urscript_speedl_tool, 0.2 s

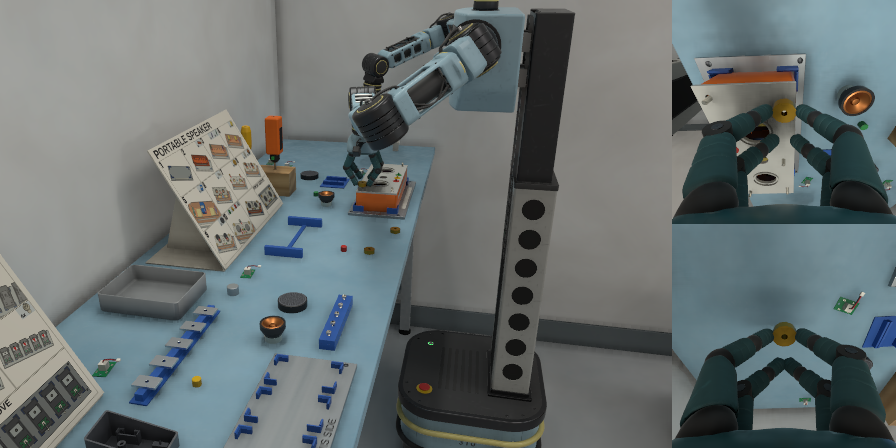R 96 484 1962, -13 99 4, -27 0 -96, 20, tips 19 -17 131, 19 19 131, -19 6 130, -19 -6 130. L 73 510 1544, 3 99 13, -96 0 26, 22, tips 19 19 132, 19 -19 131, -19 -13 130, -19 15 129. Base. Camera 597, 0 39 92, 100 1 0

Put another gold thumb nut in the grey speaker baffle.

speedl(in_tool([-0.109, 0.007, -0.025, 0.00, 0.00, 0.00]), a=5) # right
rq_move(243) # right
set_thumb([0.000, 0.000, 0.000]) # right
set_index([0.000, 0.000, 0.000]) # right
set_middle([0.000, 0.000, 0.000]) # right
set_ring([0.000, 0.000, 0.000]) # right
speedl(in_tool([0.009, 0.006, -0.056, 0.00, 0.00, 0.00]), a=5) # left
rq_move(181) # left
set_thumb([0.000, 0.027, 0.001]) # left
set_index([0.000, -0.027, 0.001]) # left
set_middle([0.000, -0.033, 0.003]) # left
set_ring([0.000, 0.025, 0.003]) # left
set_base([0.000, 0.000, 0.00])
